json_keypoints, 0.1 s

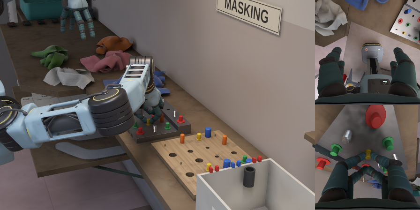R 538 -220 43, 35 25 -90, -57 82 1, 5, tips 18 -9 130, 19 12 130, -19 4 130, -19 -5 130. L 486 103 271, 0 0 -100, 0 -100 0, 112, tips 19 66 131, 19 -66 131, -19 -66 131, -19 66 131. Base. Camera -342 -1242 667, 61 68 -40, 75 -67 0
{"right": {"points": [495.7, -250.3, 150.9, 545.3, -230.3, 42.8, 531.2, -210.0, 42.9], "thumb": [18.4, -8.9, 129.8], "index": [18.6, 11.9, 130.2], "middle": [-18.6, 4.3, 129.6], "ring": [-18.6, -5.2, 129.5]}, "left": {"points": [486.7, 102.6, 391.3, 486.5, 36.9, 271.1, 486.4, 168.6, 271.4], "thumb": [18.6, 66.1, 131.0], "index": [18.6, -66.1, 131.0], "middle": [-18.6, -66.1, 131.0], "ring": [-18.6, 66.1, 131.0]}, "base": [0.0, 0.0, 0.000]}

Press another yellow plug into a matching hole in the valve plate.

{"right": {"points": [495.3, -250.2, 151.9, 544.2, -228.3, 44.0, 532.5, -211.5, 44.1], "thumb": [18.4, 4.1, 123.8], "index": [18.6, -9.1, 120.2], "middle": [-18.6, -13.7, 118.6], "ring": [-18.6, 12.8, 118.5]}, "left": {"points": [486.6, 102.7, 391.3, 486.6, 36.9, 271.2, 486.4, 168.6, 271.3]}, "base": [0.0, 0.2, 0.000]}
